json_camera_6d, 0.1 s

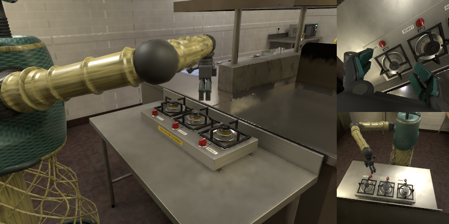R 174 -79 1086, 5 92 38, 20 -38 90, 99. Base. Camera 1475, -3 -92 -38
{"arm": {"position": [0.174, -0.079, 1.086], "rotation": [-0.977, -0.028, 0.209, 0.204, -0.379, 0.903], "gripper": 0.099}, "base": [0.000, 0.000, 0.000]}

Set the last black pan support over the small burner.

{"done": true}
